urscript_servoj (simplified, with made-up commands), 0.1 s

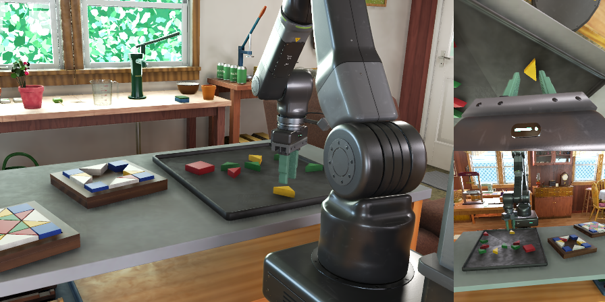R joints 9 36 106 1 38 -40, 442 -125 916, 0 1 -100, -50 86 1, 41. Torso joints 496. Base. Camera -445 547 1278, 84 -47 -26, -48 -87 2
servoj([0.1588, 0.6293, 1.8436, 0.0123, 0.6695, -0.6962])
rq_move(161)
set_torso([0.496])
set_base([0.000, 0.000, 0.0000])

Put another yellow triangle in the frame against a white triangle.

servoj([0.1572, 0.6307, 1.8444, 0.0110, 0.6668, -0.6945])
